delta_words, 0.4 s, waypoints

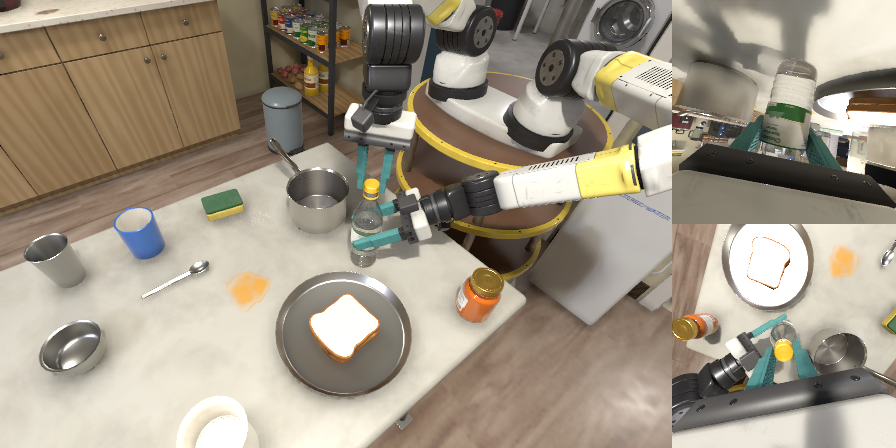R 80 431 526, 0 100 1, -97 0 25, 30. L 66 566 525, -91 42 -2, 2 0 -100, 63. Camera 659, 2 72 69, 100 -3 0

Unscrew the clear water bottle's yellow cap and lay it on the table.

R left 12 up 13 tipaway 0 close 30 L right 0 tipaway 0 close 6
